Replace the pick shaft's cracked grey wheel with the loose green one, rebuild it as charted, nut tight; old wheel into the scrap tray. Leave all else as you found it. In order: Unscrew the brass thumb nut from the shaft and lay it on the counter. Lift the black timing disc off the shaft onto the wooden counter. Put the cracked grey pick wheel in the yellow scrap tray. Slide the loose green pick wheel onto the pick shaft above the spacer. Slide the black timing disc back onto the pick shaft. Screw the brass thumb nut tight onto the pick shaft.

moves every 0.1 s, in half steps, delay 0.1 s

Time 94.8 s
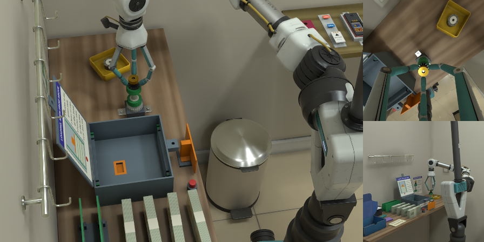C550 R475785526500600500580500559035t500476700i521512699m479512699e542735580

R503496497500364500500
R503496497500364500500
R503498497500364500500
R501500499500366500500
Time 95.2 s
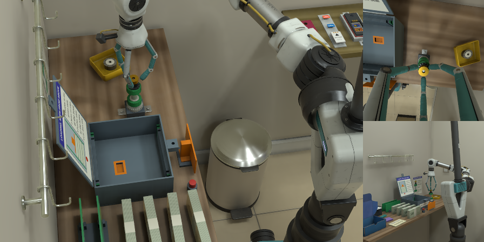C550 R475785526500600500513500599035t500476700i521512699m479512699e542736579

R501498499500366500500e503504503
R503498497500364500500
R503496497500364500500
R503498497500368500500t500503500i498499500m502499500
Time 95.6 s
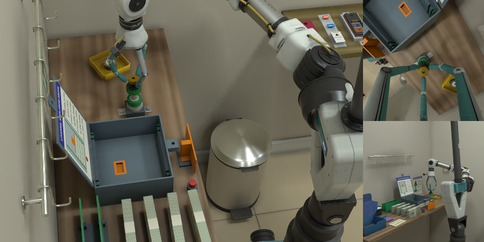C550 R475785526500600500446500584035t500476700i521512699m479512699e542737579

R501498499500394500500t500505500i497498500m504498500
R501498499500424500500t500505500i497498500
R503496497500458500500t500503500i497498500m503498500
Rt500504499i496498499m504498499
